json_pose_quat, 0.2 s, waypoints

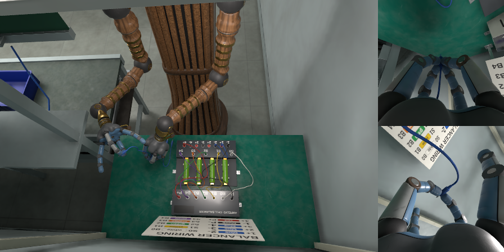R 652 -252 456, 81 58 0, 5 -7 100, 4, tips 0 -11 161, 115 0 177, 0 13 161, -116 0 177. L 597 -185 195, 41 -40 -82, 10 91 -40, 7, tips 0 14 178, 14 0 178, 0 -13 179, -12 0 178. Base. Camera 931 175 1466, -39 -11 -92, -4 99 -10
{"right": {"position": [0.652, -0.252, 0.456], "rotation": [0.297, 0.350, 0.614, 0.642], "gripper": 0.004, "thumb": [0.000, -0.011, 0.161], "index": [0.115, 0.000, 0.177], "middle": [0.000, 0.013, 0.161], "ring": [-0.116, 0.000, 0.177]}, "left": {"position": [0.597, -0.185, 0.195], "rotation": [0.218, 0.002, 0.953, -0.211], "gripper": 0.007, "thumb": [0.000, 0.014, 0.178], "index": [0.014, 0.000, 0.178], "middle": [0.000, -0.013, 0.179], "ring": [-0.012, 0.000, 0.178]}, "base": [0.000, 0.000, 0.000]}

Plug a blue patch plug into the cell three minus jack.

{"right": {"position": [0.651, -0.249, 0.456], "gripper": 0.000, "thumb": [0.000, -0.001, 0.154], "middle": [-0.002, -0.005, 0.146]}, "left": {"position": [0.595, -0.181, 0.195], "rotation": [0.218, -0.002, 0.953, -0.209], "gripper": 0.000, "thumb": [0.000, 0.003, 0.172], "index": [-0.002, 0.001, 0.169], "middle": [-0.001, 0.004, 0.169], "ring": [0.004, -0.001, 0.169]}}
